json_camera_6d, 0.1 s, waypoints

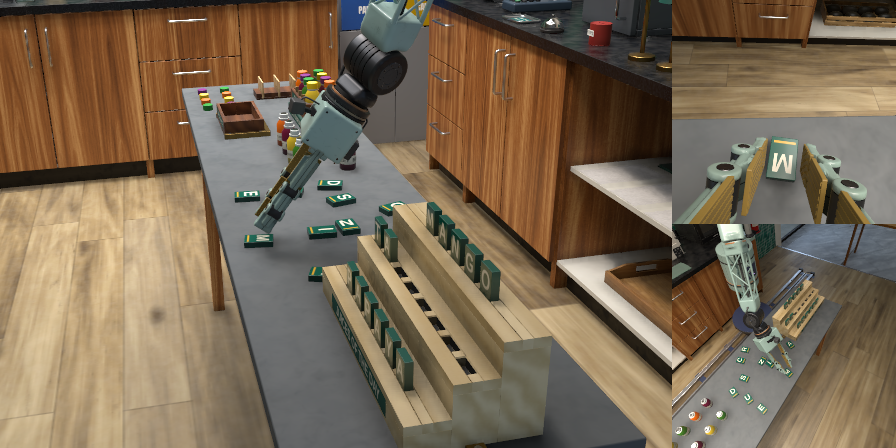R -125 -20 1546, -57 77 29, -5 -39 92, 40. Camera 642, -2 -92 -39
{"arm": {"position": [-0.125, -0.020, 1.546], "rotation": [-0.819, -0.510, -0.262, -0.052, -0.389, 0.920], "gripper": 0.040}}

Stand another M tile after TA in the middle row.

{"arm": {"position": [-0.125, -0.019, 1.547], "rotation": [-0.819, -0.511, -0.262, -0.054, -0.386, 0.921], "gripper": 0.040}}
